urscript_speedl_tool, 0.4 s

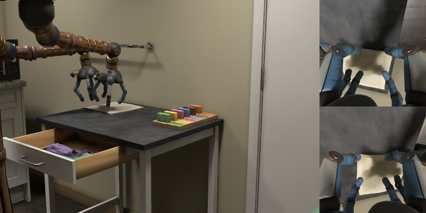R -282 433 2306, -13 98 16, -7 -17 98, 99, tips 0 -59 179, 60 0 179, 0 60 179, -60 0 179. L -384 433 2392, 18 98 -10, -98 18 -8, 99, tips 0 60 179, 59 0 179, 0 -60 179, -60 0 179. Base. Camera 1327, 0 20 98, 100 0 0

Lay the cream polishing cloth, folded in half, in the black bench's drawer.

speedl(in_tool([-0.004, -0.006, 0.029, 0.00, 0.00, 0.00]), a=5) # right
rq_move(125) # right
set_thumb([0.000, 0.000, 0.000]) # right
set_index([0.000, 0.000, 0.000]) # right
set_middle([0.000, 0.000, 0.000]) # right
set_ring([0.000, 0.000, 0.000]) # right
speedl(in_tool([-0.005, 0.005, 0.031, 0.00, 0.00, 0.00]), a=5) # left
rq_move(125) # left
set_thumb([0.000, 0.000, 0.000]) # left
set_index([0.000, 0.000, 0.000]) # left
set_middle([0.000, 0.000, 0.000]) # left
set_ring([0.000, 0.000, 0.000]) # left
set_base([0.000, 0.000, 0.000])
